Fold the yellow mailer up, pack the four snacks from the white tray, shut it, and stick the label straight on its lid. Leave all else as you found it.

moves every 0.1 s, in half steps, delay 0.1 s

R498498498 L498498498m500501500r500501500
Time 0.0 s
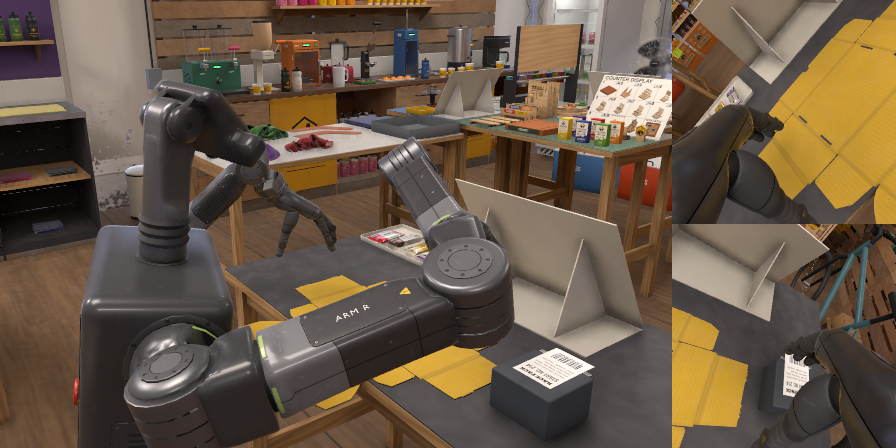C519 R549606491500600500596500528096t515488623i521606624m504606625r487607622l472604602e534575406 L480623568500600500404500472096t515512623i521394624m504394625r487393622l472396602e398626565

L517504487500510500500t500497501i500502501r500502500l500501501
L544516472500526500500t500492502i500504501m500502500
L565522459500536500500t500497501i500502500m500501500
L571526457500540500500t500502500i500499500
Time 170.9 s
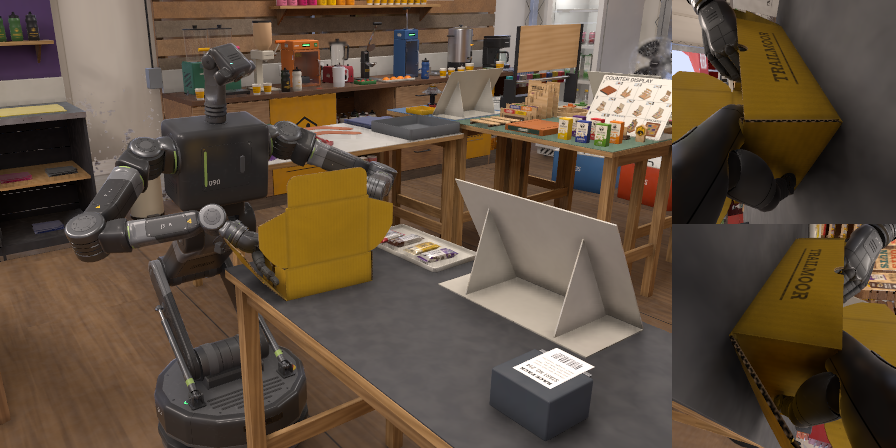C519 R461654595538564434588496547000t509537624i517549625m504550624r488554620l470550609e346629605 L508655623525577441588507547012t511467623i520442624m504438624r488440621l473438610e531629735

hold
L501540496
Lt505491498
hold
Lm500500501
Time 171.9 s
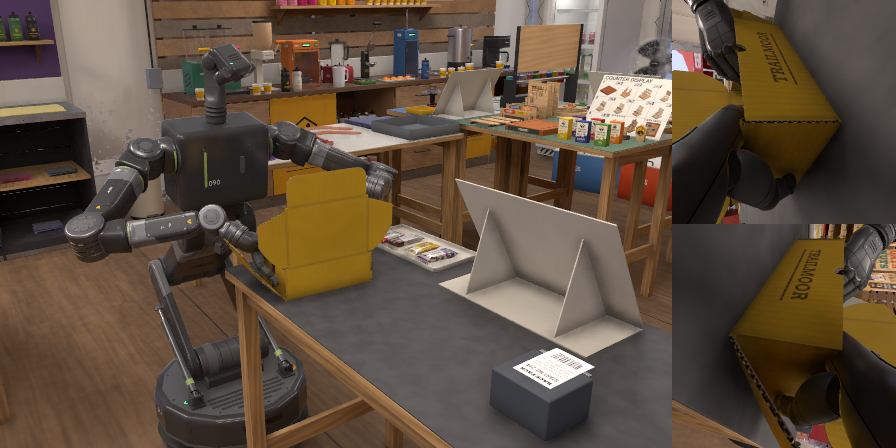C519 R461654595539564434588496547000t509537624i517549625m504550624r488554620l470550609e346629605 L508655623526578443588505547013t510468623i520441624m504439623r488441621l473440610e531628734

L503496496497500493500t500503500i500498500m500496501r500496500l500496500
L504494499t502506500i500493500m500495500r500491500l500492500
L502494498497500495500t503506500i500492500m500495500r500492500l500491500
L502492498497500495500t503504501i500492501m500496501r500494500
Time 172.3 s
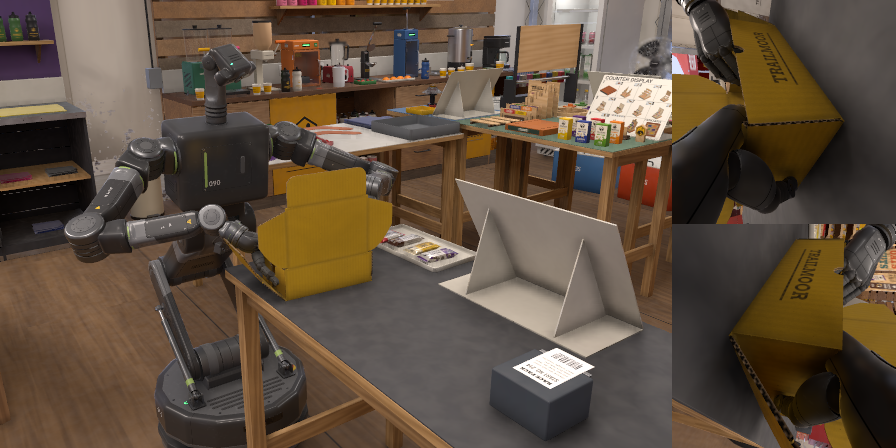C519 R461654595539564434588496547000t509537624i517549625m504550624r488554620l471550609e345629605 L508654623529576443588501547022t511472623i521435625m504434624r488435621l473434610e531628733

L500492498497500495500t502502501i501495500
L502494498t502495501i500498500m500503501r500504500l500504500
L502498498498500502500l500504500
L502500498497500506500t501494500i500499500m499500500l500505500
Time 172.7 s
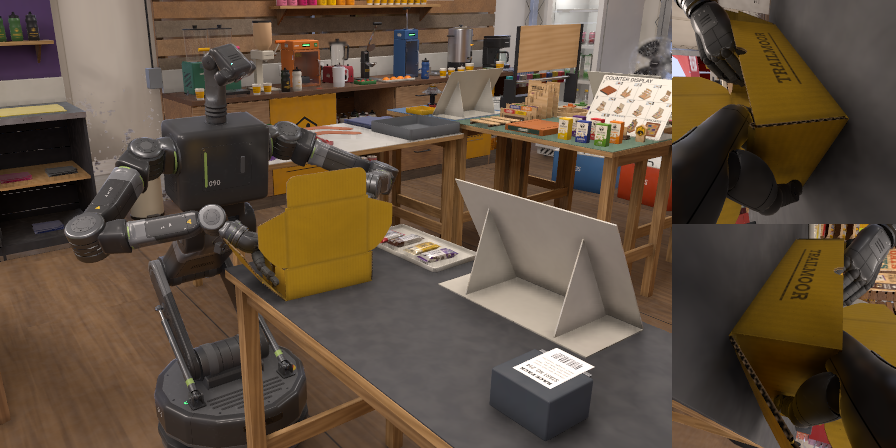C519 R461654595539564434588496547000t509537624i517549625m504550624r488554620l471550609e345629605 L508652623531574441588500547032t514475624i521426625m504430625r488430621l473429610e532627734

L502502498497500506500t500495499i500499500m500499499r500504500l500506500
L502502498497500506500t500495499r500504500
L500502498497500506500t500496500r500504500l500506500
L500502498497500506500t500500501r500499500l500506500
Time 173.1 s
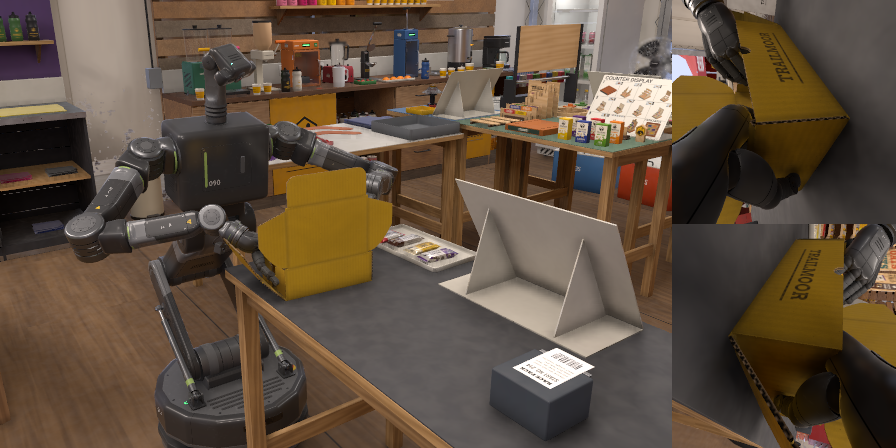C519 R461654595539564434588496547000t509537624i517549625m504550624r488554620l471550609e346629605 L508652623529574439588504547026t515468624i521426625m504430625r488435622l473436610e531628735

Lt501489496i500507499m500504499r500497500l500493499
Lt503474489i500515497m500508498
Lt505464481i499520495m500511496r500499500
L496500497t505468483i499515496r500503499
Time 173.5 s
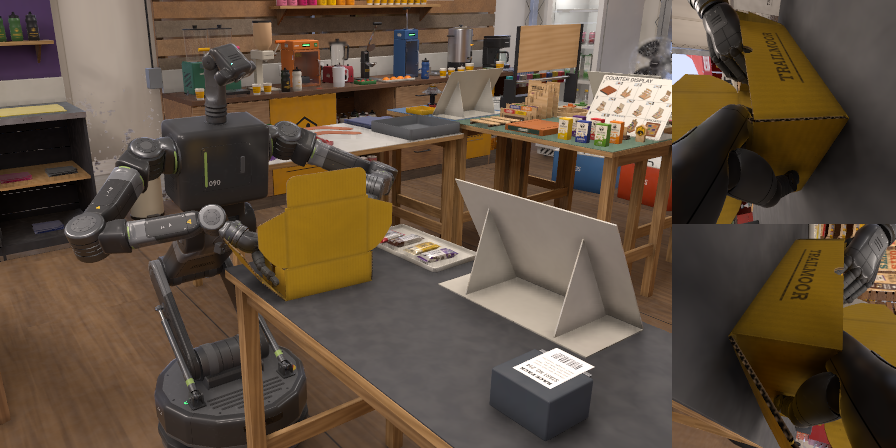C519 R461654595539564434588496547000t509537624i517549625m504550624r488554620l471550609e345629605 L509652623527574438588506547017t515464623i521431624m504433624r488433622l473433609e531628736

Lt505470484i500510497m500508497r500506498l500503500
Lm500507499
Lt505471485l500504500
L489498496500502502500t506470484i499508497m501507498r500502500
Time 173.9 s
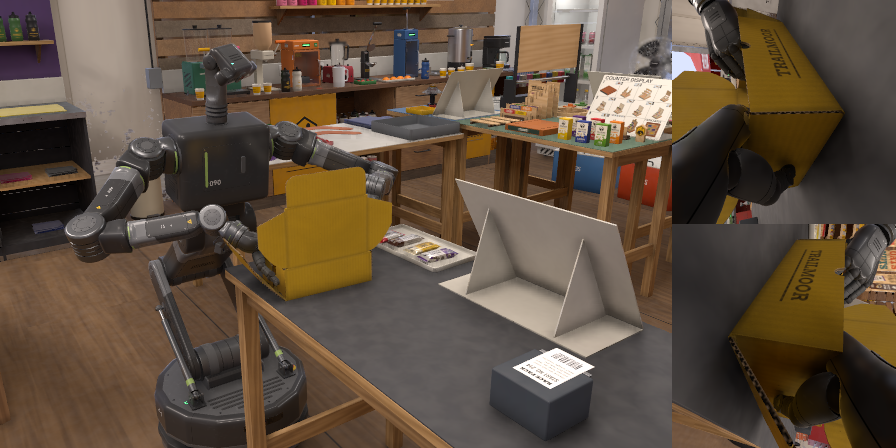C519 R462654595539564434588496547000t509537624i517549625m504550624r488554620l471549609e345629605 L510653623528574439588506547004t514458621i521440623m504439623r488437620l473433609e531628736

hold
Lr500503500
Lr500503499
Lr500504499
L489500496
L489506496496500499500t505470484
L489512496493500497500
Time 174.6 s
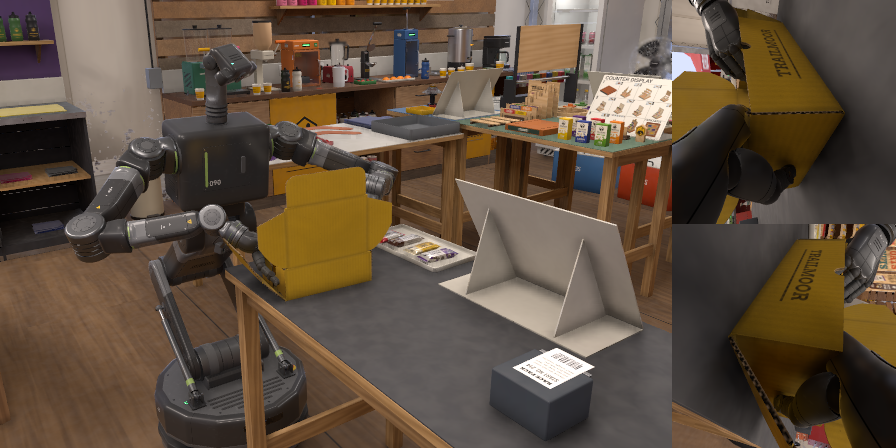C519 R461654595539564434588496547000t509537624i517549625m504550624r488554620l471549609e345629605 L510653623528574439588506547004t515459622i520440623m505439623r487438621l473435609e531628736

L489518496491502496500i500508498r501504499
L488524498489502496500
L490532498489502494500t505469483i500510497
L490538498489502494500i500510496
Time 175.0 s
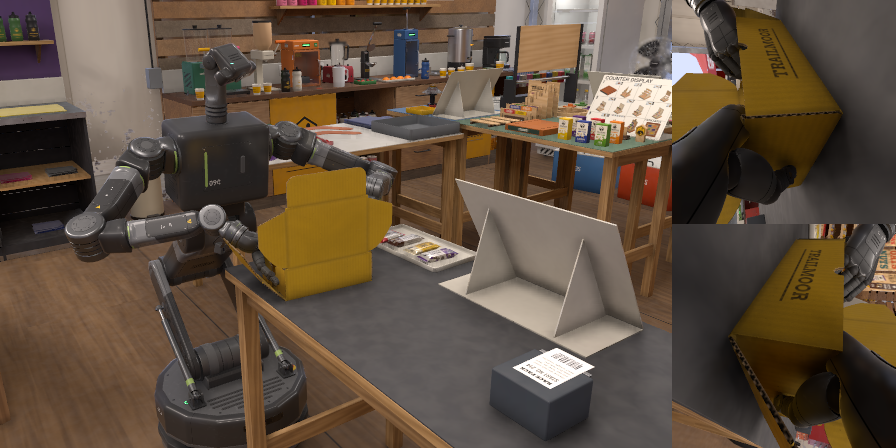C519 R461654595539564434588496547000t509537624i517549625m504550624r488554620l471550609e346629605 L510653623530570435587507548004t515459622i520441623m505440623r488438621l473435609e531629738

L490538498489504494500
hold
hold
L491538496494504491500
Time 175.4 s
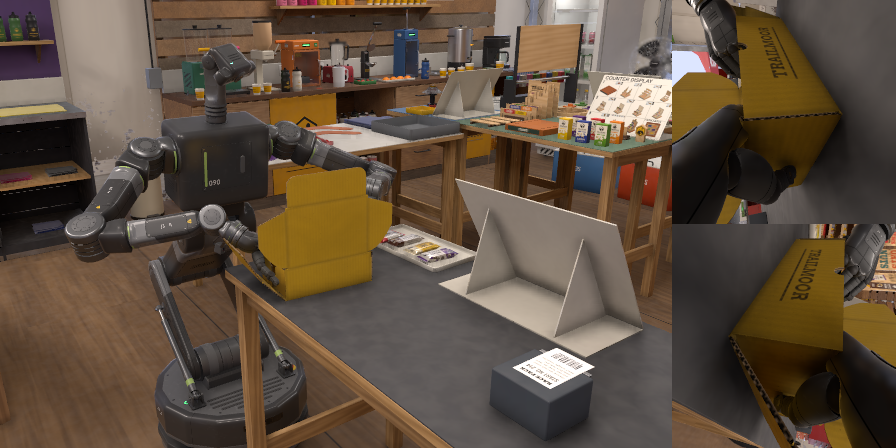C519 R461654595538564434588496547000t509537624i517549625m504550624r488554620l471550609e346629605 L510653623531570435587507549004t514459622i521441623m505440624r488438621l473435609e531629739

L491538496496504487500
L491538496499504485500
L491538496501504486500
L493540497503504486500r500504499
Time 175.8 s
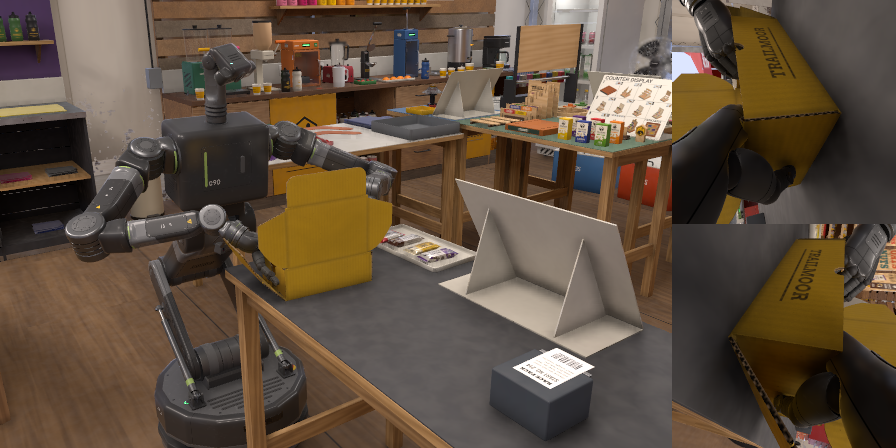C519 R461654595538564434588496547000t509537624i517549625m504550624r488554620l471550609e346629605 L510653623533570437587503548004t514459622i521441623m505440624r488439621l473435609e531629737

L493540497505502487500
L493540497507502487500r500502499
L493538497508502489500r500501500
L494538497m500505498
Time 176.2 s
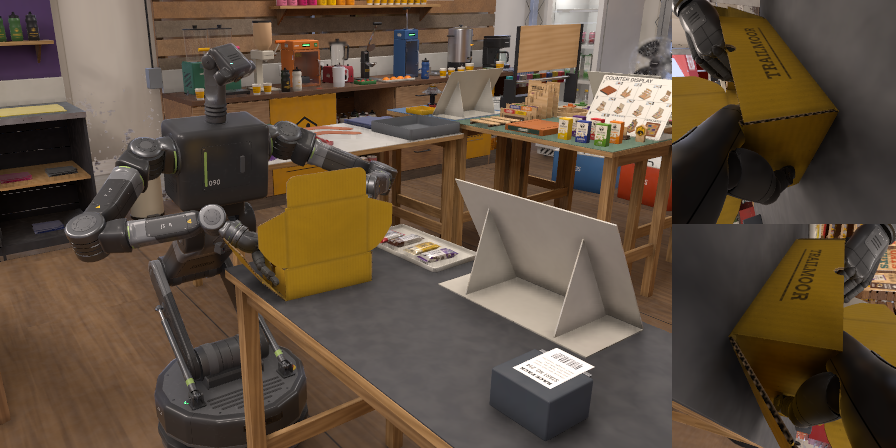C519 R461654595538564434588496547000t509537624i517549625m504550624r488554620l471550609e346629605 L510653623537571440588495548004t513459622i521441623m505440623r488440621l473435609e531628735

Lr500501500
L494536497503502496500r500499500
hold
hold
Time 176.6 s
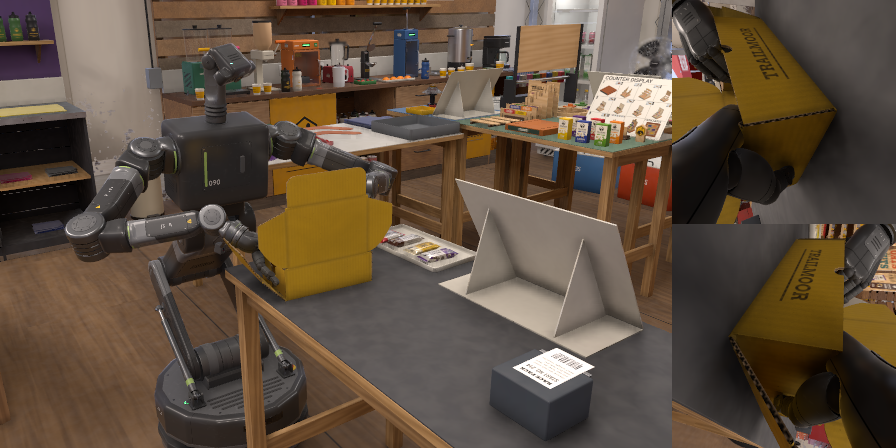C519 R461654595538564434588496547000t509537624i517549625m504550624r488554620l471550609e346629605 L510654623538571441588492548004t513459622i520440623m504440623r488440621l473435609e531628734

L496528497502502502500t507472485i500509497r500502499
L498518498499502508500t505479490i500505498m500502499r500502500
L498510498498502510500t504486495i500501500m500500501r500501500
L500504498498502510500t504490497i500499501m500499501r500499500
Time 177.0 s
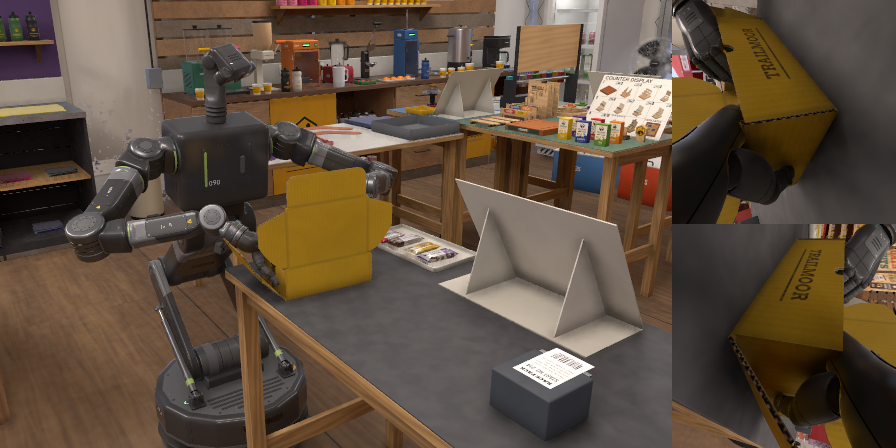C519 R461654595539564434588496547000t509537624i517549625m504550624r488554620l471550609e346629605 L510653623536572441588495548004t513459622i520440623m504440623r488440621l473435609e531628734

L501502496t504493498i500498501r500499500
L499504496497502504500t503495499i500498501
Lt502497499i500498500r500501500
Lt501498499i500497500m500500499
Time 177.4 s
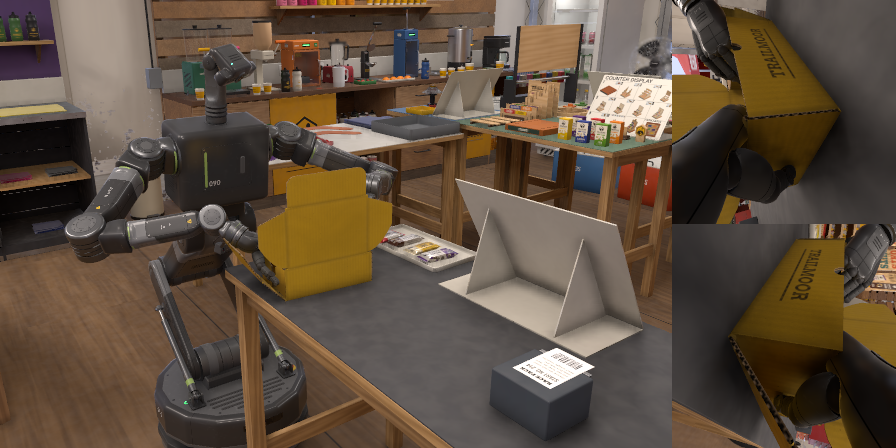C519 R461654595539564434588496547000t509537624i517549625m504550624r488554620l471550609e346629605 L510653623533573440588499547007t514459623i521437624m504438624r488438621l473435609e531628735

L498506498500502500500t501498499
Lt501497499i500499500m500502500l499502500
hold
Lt500497500m500502500
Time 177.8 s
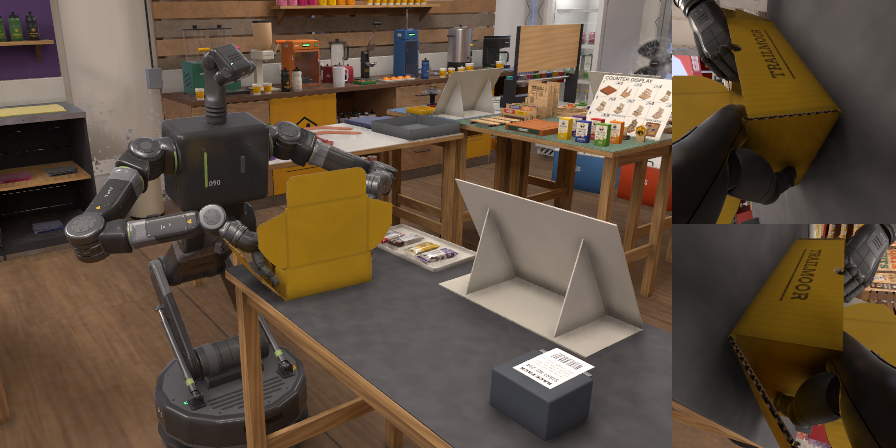C519 R461654595538564434588496547000t509537624i517549625m504550624r488554620l471550609e346629605 L510653623532573439588500547010t514461623i521434624m504437624r488438622l472436609e531628736

hold
hold
R497522493502500502500
R497516493506500503500
R499510494509500504500
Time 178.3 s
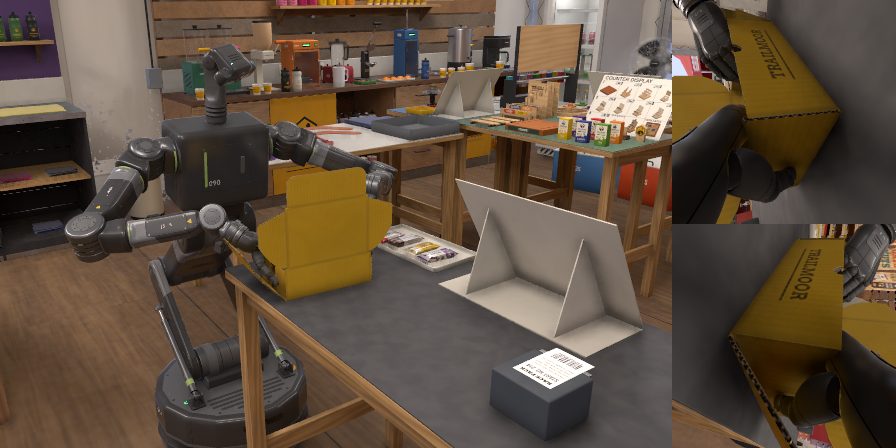C519 R461654595538566435588496547000t509537624i517549625m504550624r488554620l471550609e346629604 L510653623532573440588500547010t513461624i521435624m504438625r488438622l472437609e531628736

R500504492511500506500
R501504494 L500504498
hold
R498506498502500500500
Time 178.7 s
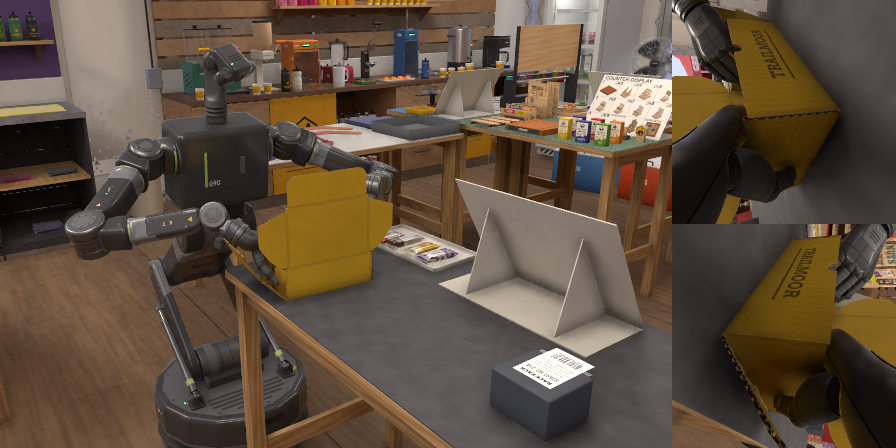C519 R461654594536570438588496547000t509537624i517549625m504550624r488553620l472550609e347626603 L510653623532573440588500547010t513461624i521435624m504438625r488438621l472437609e531628736

R498506498 Lt500497499
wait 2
L498502498t500498499m500501500r500500501
R500504498 L496500497502500500500t500499500m500501500r500501500
Rl499499500 L497496495t500501500i500499500m500499500r500499500l500499500
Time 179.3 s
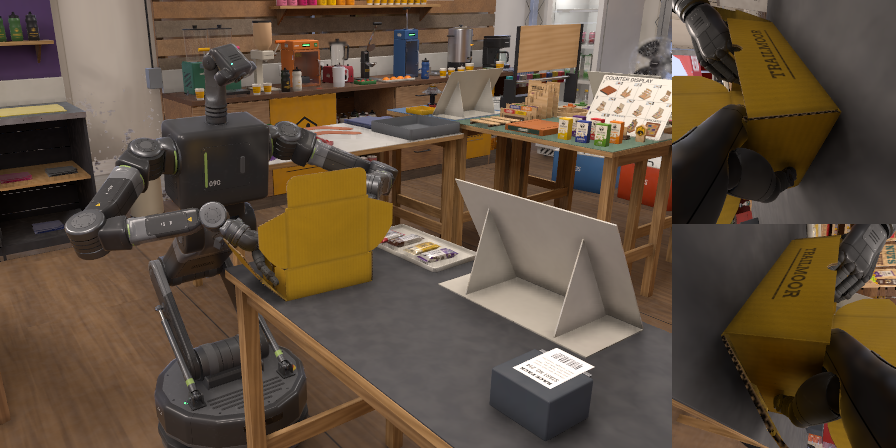C519 R461654594536570438588496547000t509537624i517549625m504550624r488553620l472550609e347626603 L510653623532573440588500547010t513461623i521435624m504438625r488438622l472437609e531628736

L497494495502502502500t500501500i500498500m500498500r500498499l500498500e503492493
R498502500 Lt500501500i500497500m500498500r500497500l500497500
L500496500500500500500t500501499i500497500m500498499r500497500l500497500
Lt500509500i500494501m500494500r500494500l500494500
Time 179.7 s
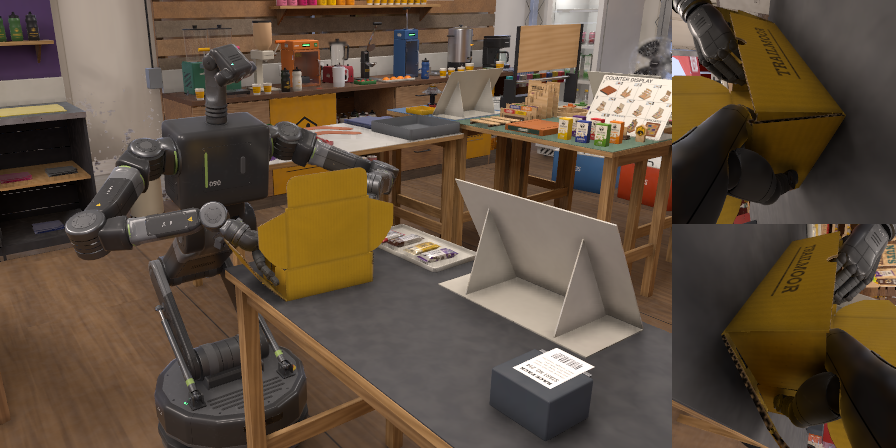C519 R461654594536570438588496547000t509537624i517549625m504550624r488553620l471550610e347626603 L510652622531574440589500546016t514465624i521432624m504435625r488436621l472435609e532627734

Lt501512500i500494501m500494500
Lt501510500i500494500m500495500l500496500
Lt501504500i501496500m500498500
Li501497500m500501500
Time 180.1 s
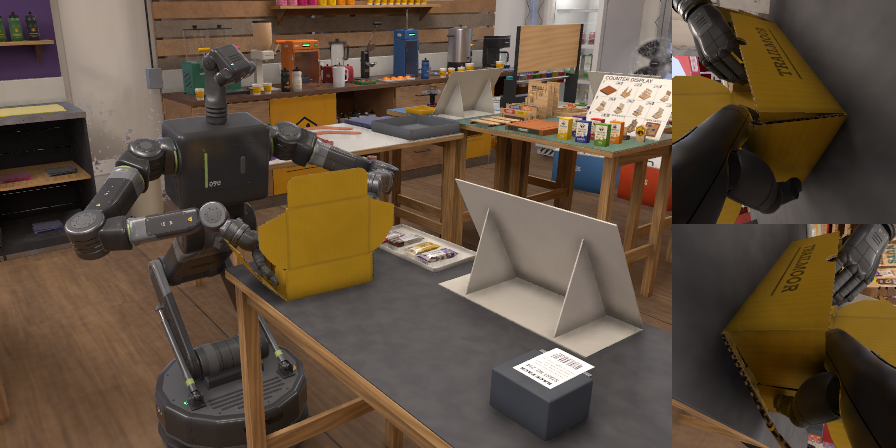C519 R461654594536570438588496547000t509537624i517549625m504550624r488553620l471550610e347626603 L510652622532574440589500547034t514475624i521425625m504428625r488431621l472429609e532627734

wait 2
Li500501500
Li500503500m500502500
L497500504i500505500
hold
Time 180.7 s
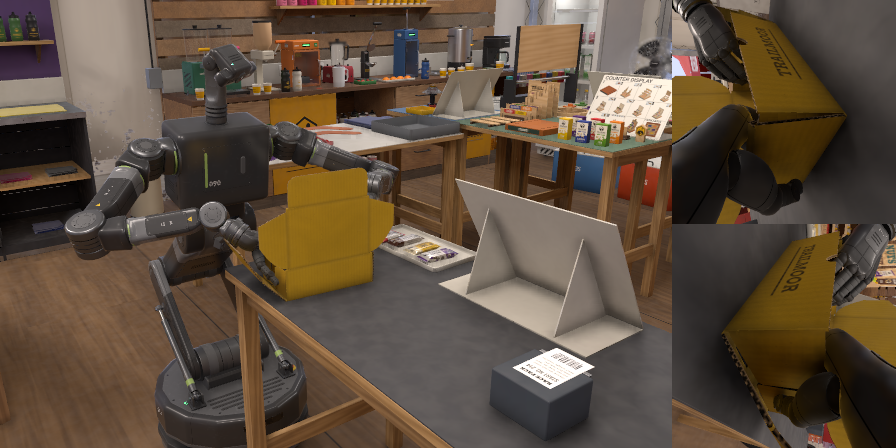C519 R461654594536570438588496547000t509537624i517549625m504550624r488553620l471550610e347626603 L510652622531574440589500547035t515476624i521423625m504428625r488430621l472429609e532627734

L499498504
L500498502i499502500
Li499502500
Li499503500m500501500
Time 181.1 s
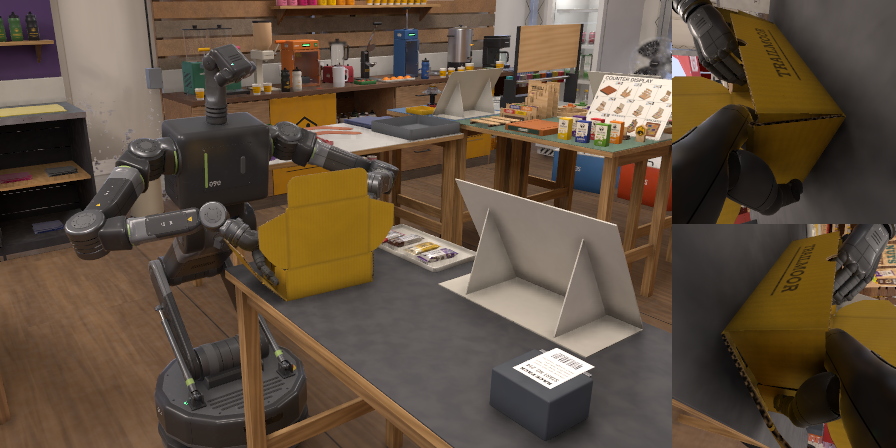C519 R461654594536570438588496547000t509537624i517549625m504550624r488553620l471550610e347626603 L510652623531574440588500547034t515476624i521426625m504429625r488430621l472429609e532627735

R498504500500500500500 Li500503500
R498506502496500497500
R498506502494502497500
R500506502494502497500 Lm501500500
R500506502494502497500 Lm500499500
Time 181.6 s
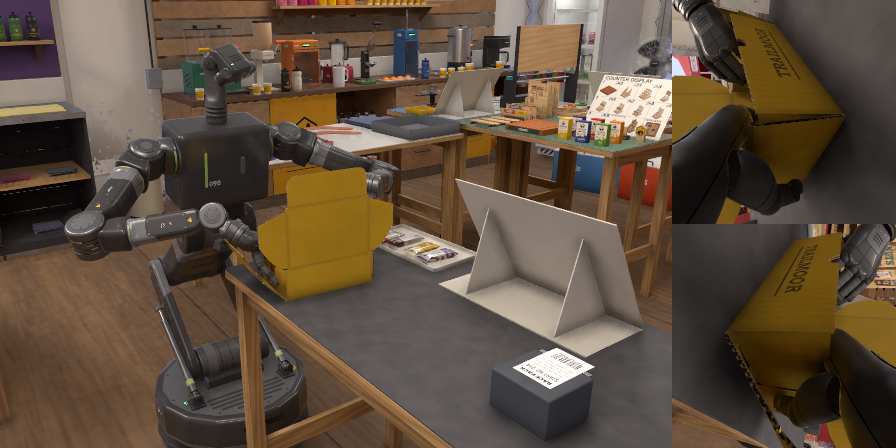C519 R461654594536568436589496546000t510537624i517549625m504550624r488553620l471550610e346627604 L510652623531574440589500547033t515476624i521427626m504429625r488430621l472429609e532627735

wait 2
Lm500501500
Li500503499m500502500
Rt507524491i502488495l500498499
R498510500t506520493i503490496m500498499
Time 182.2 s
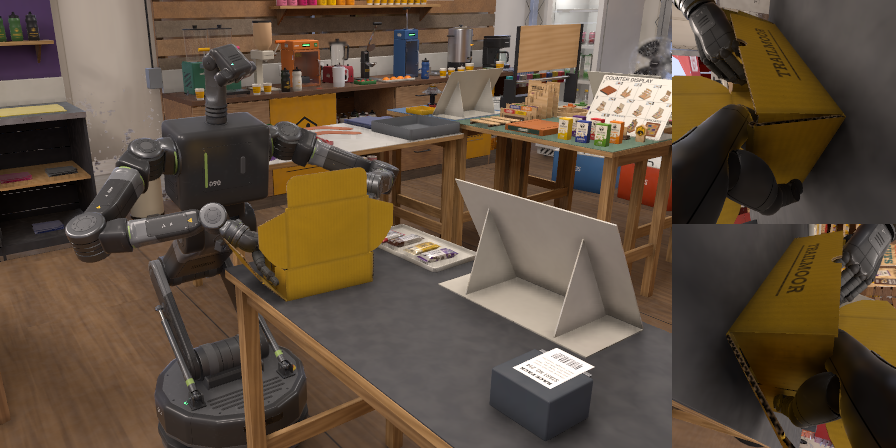C519 R461654594536567435589496546000t510537624i517549625m504550624r488553620l471550610e346628604 L510652623531574440589500547033t515476624i521427626m504429625r488430621l472429609e532627735

R498514500t506518494i503492497m500499500r500501500
R498516500t506516495i502493497
R498520502t505514496m500499500 Li500501500
R498522500502500500500t505513496i499492497r500501501l501498499
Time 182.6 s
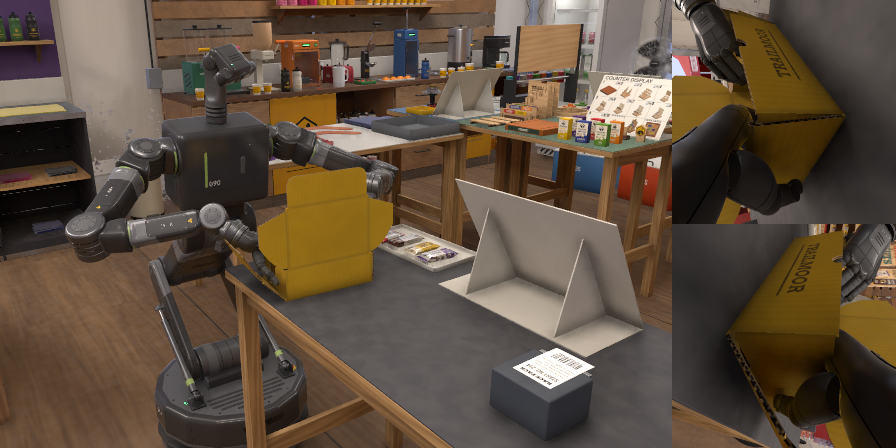C519 R461654594537566435589496546000t510537624i521550625m504551624r488554620l471550610e346628604 L510652623532574440588500547032t515476624i521428625m504430625r488430621l472429609e532627735

R498524498504500503500t506513496i500493497m500500499l502498499
R498524498504500503500t507512496
R499526496504500503500t507512497
R499526496504500503500t507511497i499493498 Li501501500
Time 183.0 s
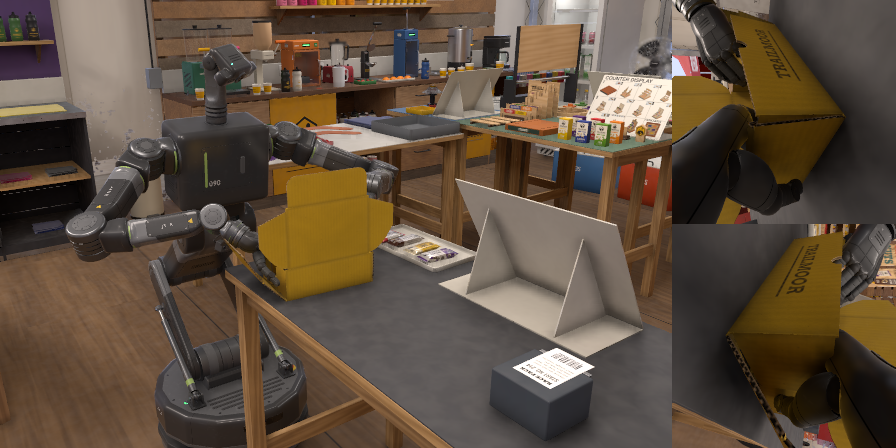C519 R462655594536568436589496546000t509537624i521550625m504552624r488555621l471550609e347628604 L509652623532574440588500547032t515476624i521427625m504430625r488430621l472429609e532627735

R497526495504500503500l501499500
R497524495
hold
Lm500501500
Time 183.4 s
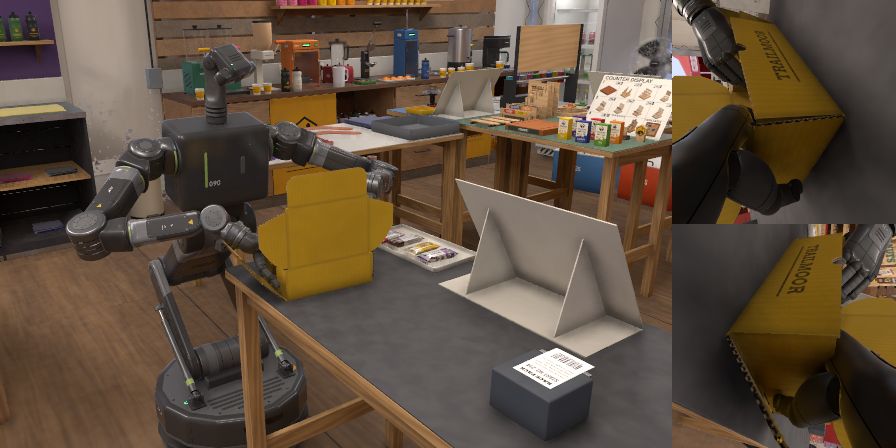C519 R462656594536570439588495546000t511537624i521550626m504552624r488555621l471551610e347627603 L509652623532574440588500547032t515476624i522427625m504430625r488430621l472429609e532627735

Li499501500
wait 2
Rl501498499 L500500498500500502500t500496500r500505500l500505500
L498500498499500504500
L499500496497500506500t500496500r500505500l500505500
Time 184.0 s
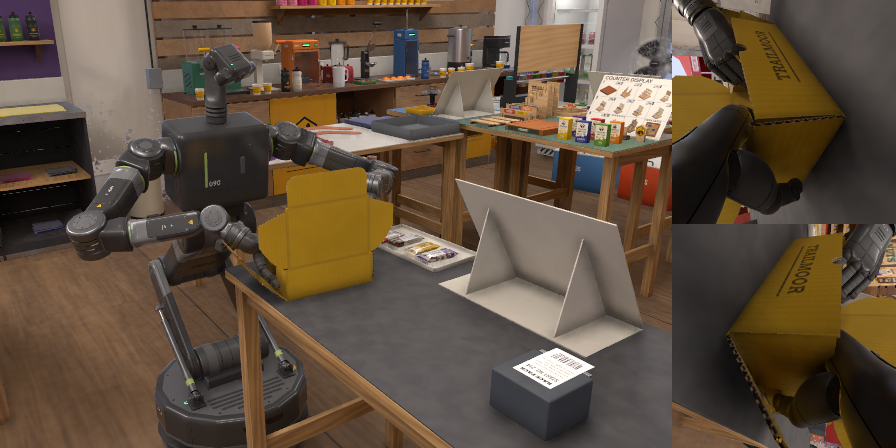C519 R462656594536571439588495546000t511537624i521550626m504552624r488555621l471550610e347627603 L509652623531574440588501547031t515474624i521427626m504430626r488433622l472431609e532627735

Rt505511497 L499500496497500506500t500496500i501500500r500505500l500505500
L501500496497502506500i501500500r500502500l500505500
L501500496497502506500t500497500i500499500r500499500l500505500
Lt500497500i499500500l500505500
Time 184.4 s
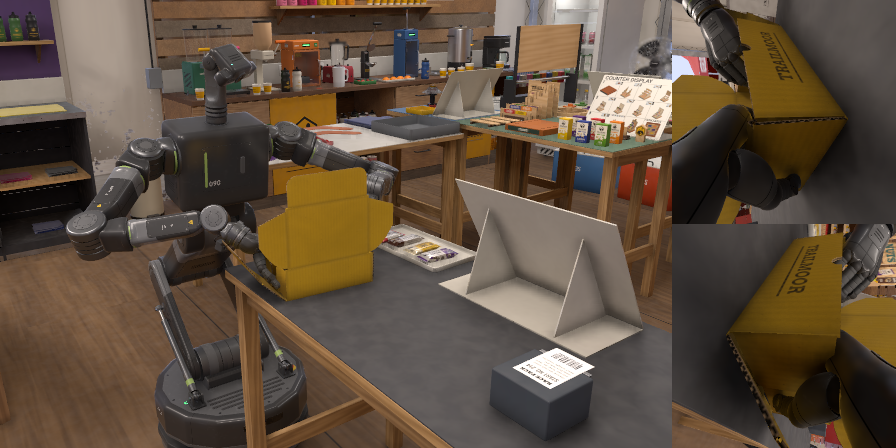C519 R462656594536571439588495546000t511537624i521550626m504552624r488555621l471550609e347627603 L509652622527574438589505546026t515470624i522427626m504431626r487436622l472437609e531628735

Lt500497500l500504500
L498500498t500496500l500505500
Lt501494498i500504499m500503499r500501500l500492500
Lt502479492i500512497m500507498r500503499
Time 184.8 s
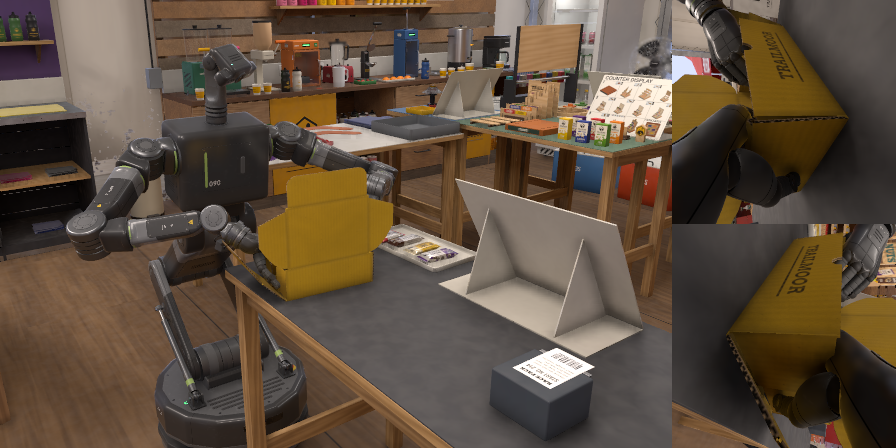C519 R462656594536571439588495546000t511537624i521550626m504552624r488555621l471550609e347627603 L509652622527574438589506546024t515468625i521427626m504431625r487435622l472442609e531628735

Lt504466484i500519495m500511497r500504499
Lt505465482i500518495m500510497r500502499
Lt505467483m501508497r501504499l500502500
Lt505469483m501507498
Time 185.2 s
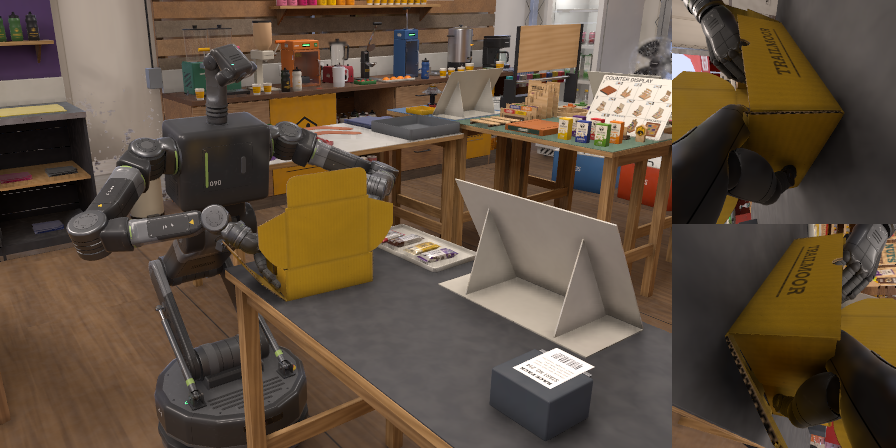C519 R462656594536571439588495546000t511537624i521550626m504551624r488555621l471550609e347627603 L511653622527574439588506547004t515459622i521441622m504439623r487438621l472433609e531628736

Lt505469483
Lr500503499l500502500
Lt505468482
Ll500502500
L488502498t505472486i499506499m500505498
L488510498500502500500t504475488i499504499m500504498
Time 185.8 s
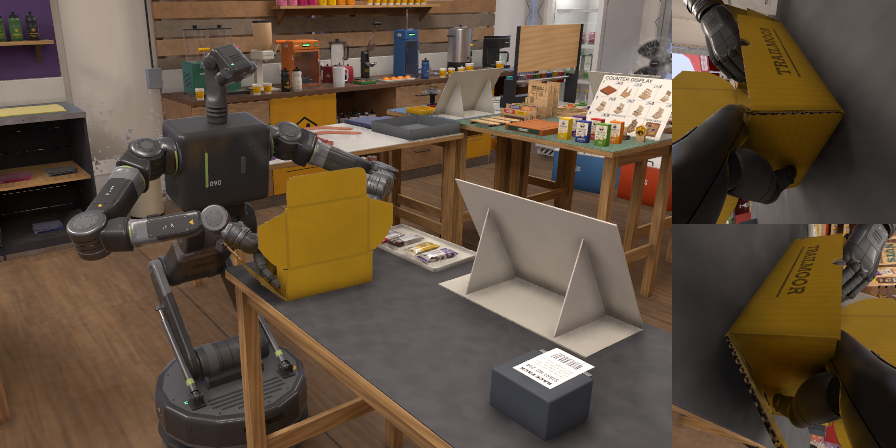C519 R462656594536571439589495546000t511537624i521550626m504552624r488555621l471550609e347627603 L511653622528574439588506547004t515459622i521441623m505440624r488439621l472437609e531628735

L488518498500502498500t504477489i499503499r500502499
L488526498501502496500t504479490m500503499
L488534498501502496500t504480491i500502500
L490542498501502494500t504480491i500505499m500502499r500501500
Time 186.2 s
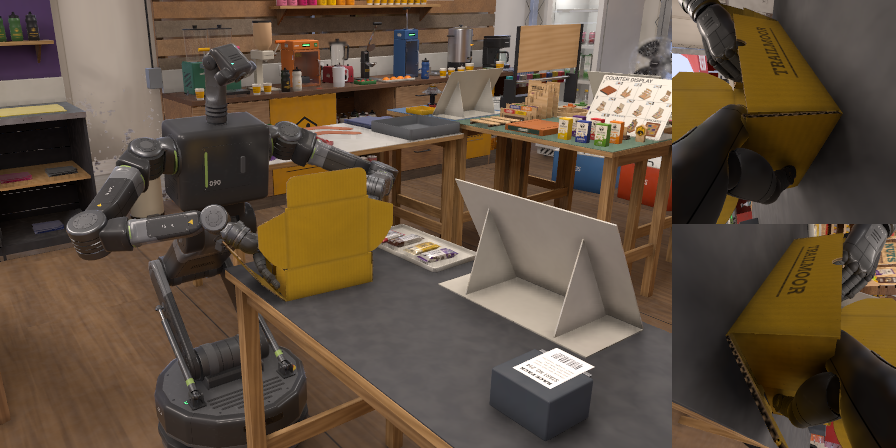C519 R462656594536571439589495546000t511537624i521550626m504552624r488555621l471550609e347627603 L510653622530573439588504547004t514459622i520440623m505440624r488439620l472437609e531628735

L490544498t504481492i500504499
hold
hold
Lt505482492
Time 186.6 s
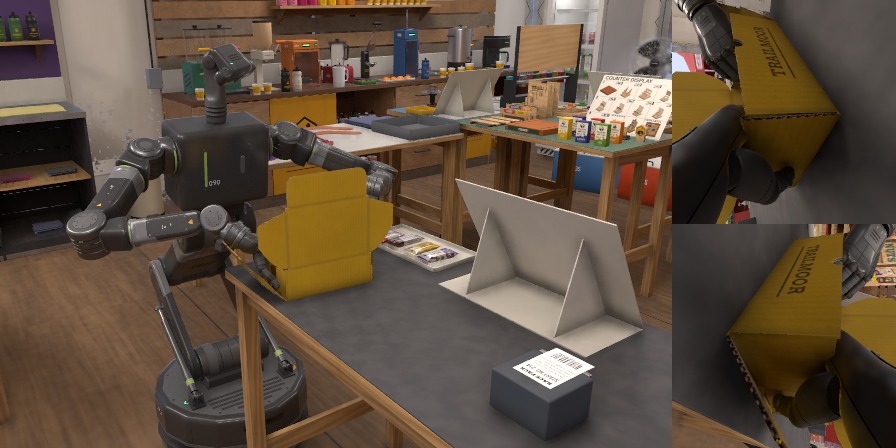C519 R462656594536571439589495546000t511537624i521550626m504552624r488555621l471550609e347627603 L510654622530574440588502547005t512460622i520441623m504440623r488439621l472438609e531628735

hold
hold
L493534497499504496500t507472486i500509496m500505498r500503499
L494528497500504498500t508468484i500511496m500506498
L496522497500504498500t509467483i500512496m500507498l500502500
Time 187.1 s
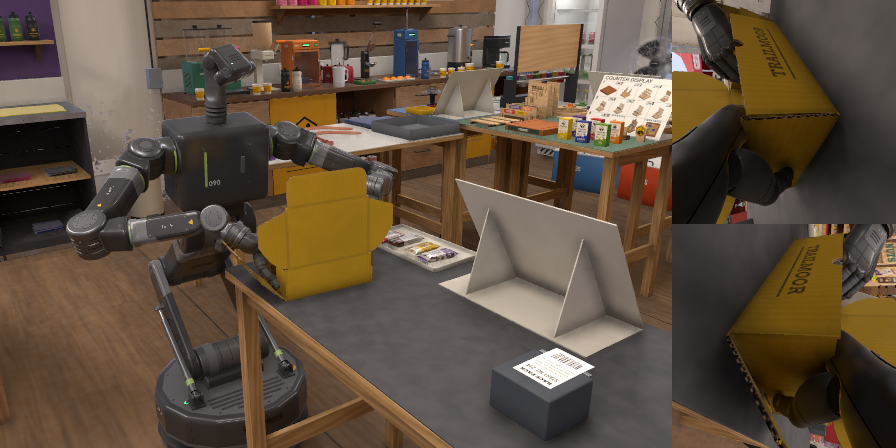C519 R462656594536571439589495546000t511537624i521550626m504552624r488555621l471550609e347627603 L510654622530575441588502547004t511460622i520441623m504440623r487439621l472438609e531628734

L498518498
L496516497498502498500t509468482i500512495m500507497
Ll501500500
Ll500499500
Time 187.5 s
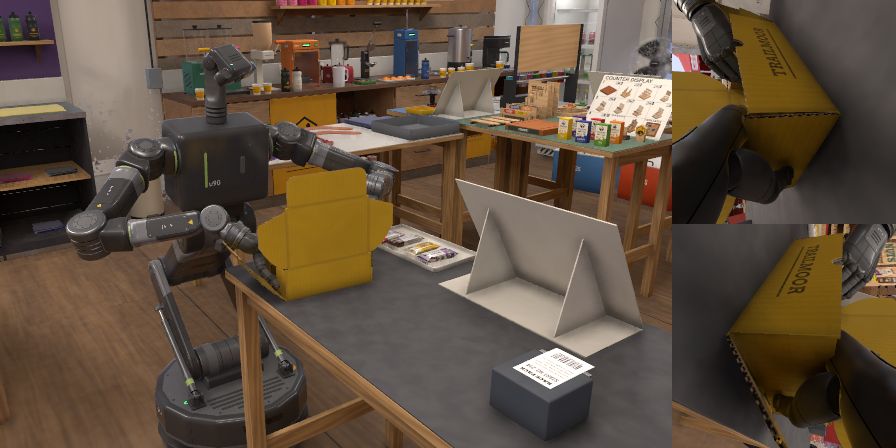C519 R462656594536571439589495546000t511537624i521550626m504552624r488555621l471550609e347627603 L510654622530576442588501547003t512459622i521441624m504440624r487439621l472439609e531628734

hold
Ll500501500
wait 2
L496512497500502500500t507474488i500509497m500505498l500500499
L498508498502502500500t506482492i500505498m500503499r500501500l500499500
L498504498t505487495i500502499m500502499
L500500498502502502500t504491497i500501500m500501500r500501500
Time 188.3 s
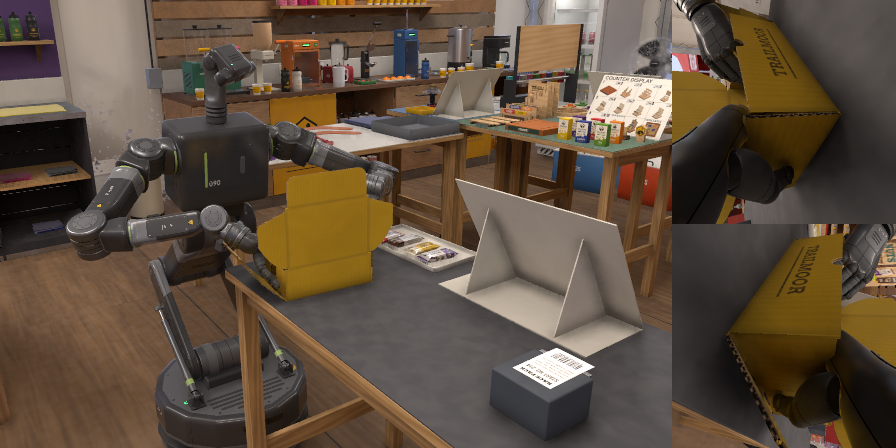C519 R462656594536571439588495546000t511537624i521550626m504552624r488555621l471550609e347627603 L510654622530576442588501547004t512459622i521440624m504439624r487439621l473438609e532628734

Lt504493498i499500500
Lt503495499i500499500m500501500r500501500
Lt502496499
Lt502497499i500499500m501500500
Li500499501
R496520497497502504500t506516495i499491496m500498500r500499499 Lt502498500
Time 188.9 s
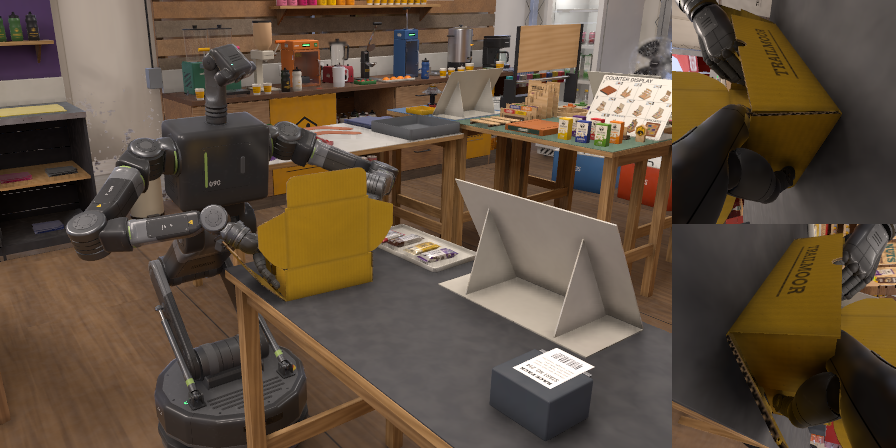C519 R462656593536571439589495546000t511537624i521550626m504552624r488555621l471550609e347627603 L510654622529577442589502546007t513460623i521437624m504438625r487438621l473437609e532627734

R498518498493502505500t506519493i499489495 Lt501498500m500501500
R498514498489500506500 Lr500501500
R498512498487500506500m501498499 Lt501497499
R498512498489500504500i497488495
